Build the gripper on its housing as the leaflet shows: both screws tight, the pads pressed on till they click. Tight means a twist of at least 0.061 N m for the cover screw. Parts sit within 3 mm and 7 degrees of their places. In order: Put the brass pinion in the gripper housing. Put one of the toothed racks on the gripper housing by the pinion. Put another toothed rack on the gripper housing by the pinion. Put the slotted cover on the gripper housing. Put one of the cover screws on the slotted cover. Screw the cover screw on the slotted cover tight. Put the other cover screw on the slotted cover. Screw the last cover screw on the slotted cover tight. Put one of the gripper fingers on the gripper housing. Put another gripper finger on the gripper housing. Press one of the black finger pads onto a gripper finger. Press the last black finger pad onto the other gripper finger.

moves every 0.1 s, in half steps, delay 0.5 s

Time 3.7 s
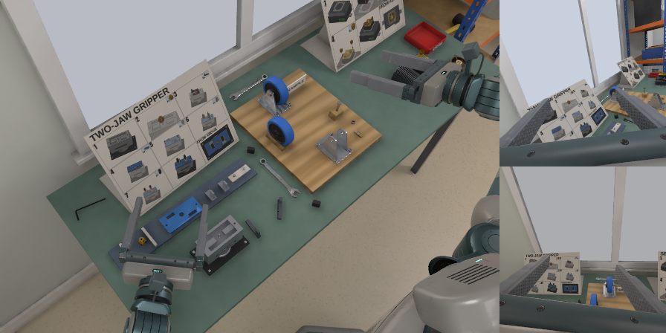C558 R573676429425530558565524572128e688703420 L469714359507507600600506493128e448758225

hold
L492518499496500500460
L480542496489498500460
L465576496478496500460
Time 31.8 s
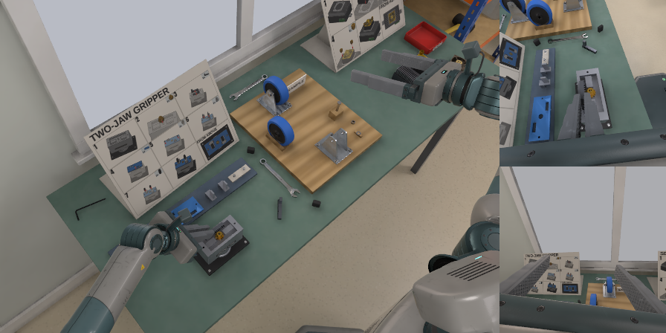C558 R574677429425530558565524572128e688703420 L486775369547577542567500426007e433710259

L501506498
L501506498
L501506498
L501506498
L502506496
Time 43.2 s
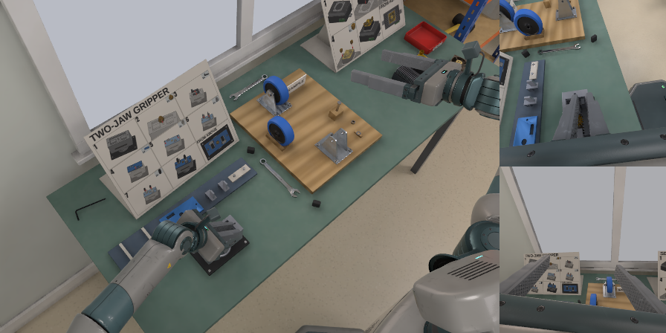C558 R574676429425530558565524572128e688703420 L502777373549576543566500425016e434710268

L403536577
L399558573
L397572561
L396582548502500501500
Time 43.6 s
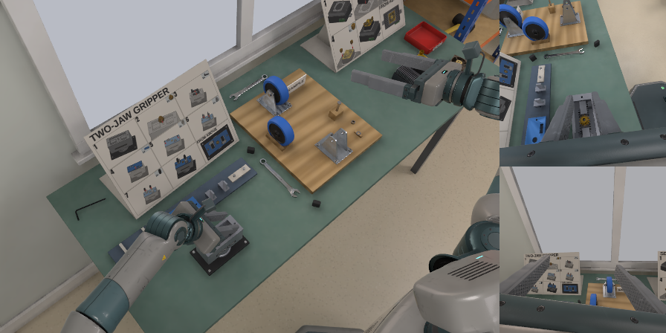C558 R574676429425530558565524572128e688703420 L497768377549576543566500425056e434707269

L398590532
L403592521502500501500
L418582510
L434566503
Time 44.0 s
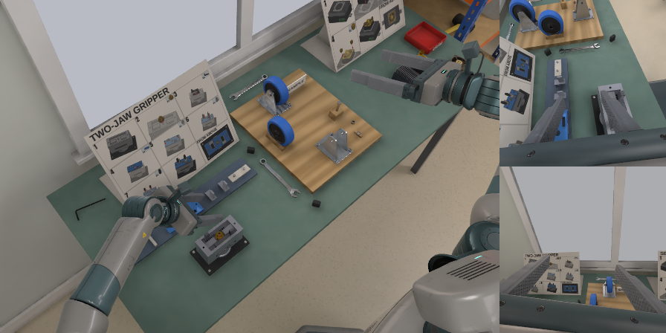C558 R574677429425530558565524572128e687704420 L482775389550575543566499425071e436713276

L459542500
L477522497
hold
hold
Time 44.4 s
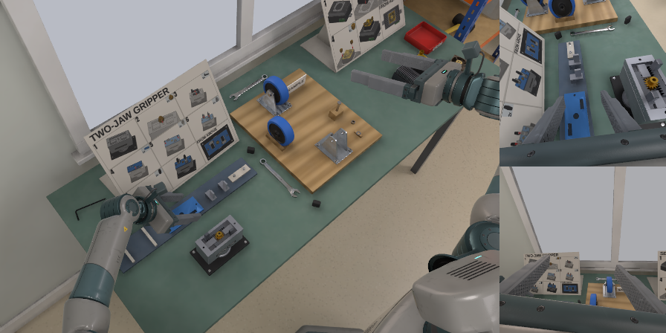C558 R574677429425530558565524572128e687704420 L467788393550575543565500424071e438723280

L499500497
hold
L503500499
L507510503
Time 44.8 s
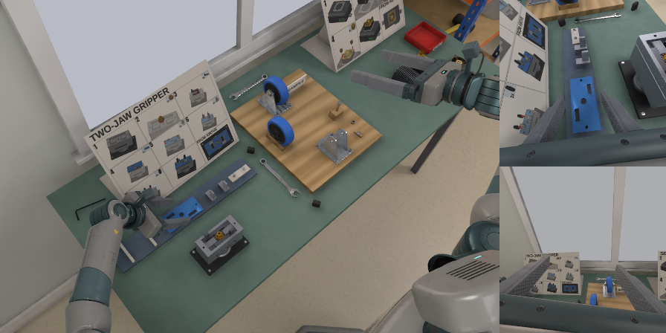C558 R574676429425530558565524572128e687704420 L462794393550575543566500424071e439727281

L515522511
L516532513
L516534513
L512524507
hold
L503504499
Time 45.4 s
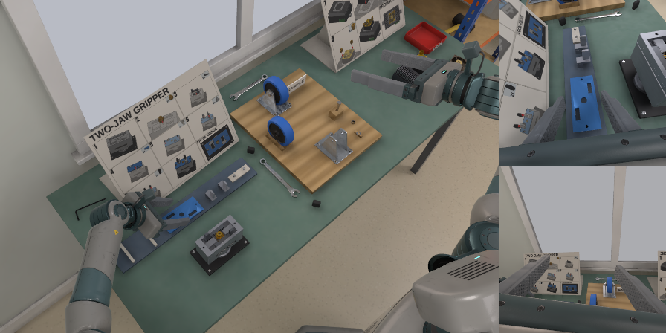C558 R574676429425530558565524572128e687704420 L462795394550575544566500425071e439728281

hold
hold
L501498498500502500460
L501498498500502500460
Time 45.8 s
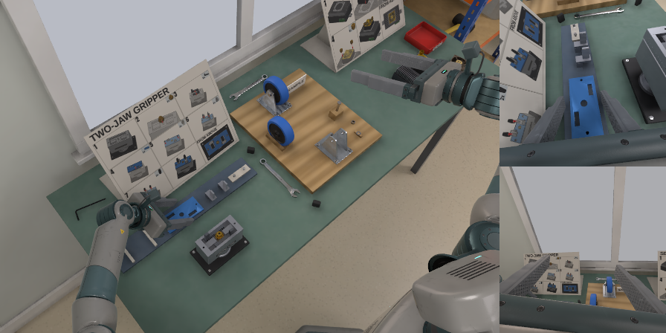C558 R574677429425530558565524572128e687704420 L465800396550575543566500425071e440730284

L500498500500500500460
L501498498500500500490
L501498498500500500490
L501498498500500500490
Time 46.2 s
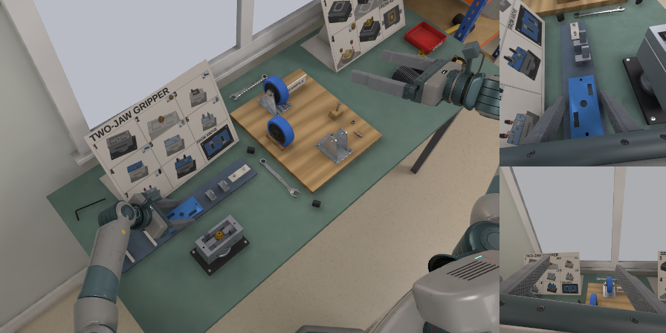C558 R574676429425530558565524572128e687704420 L465800396550575544566500425069e440730284

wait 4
L502478496e497486501
L505456493e492470492
L515424485
L529404471
L545392458
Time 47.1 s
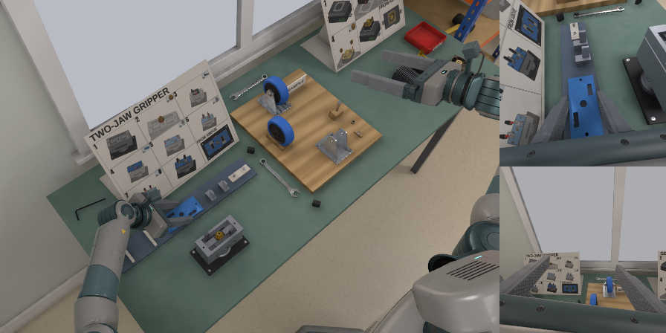C558 R574676429425530558565524572128e687704420 L465800396550575543565500424055e440730284

L558390448
L568396439501500498500
L575402434
L584408428e484438439
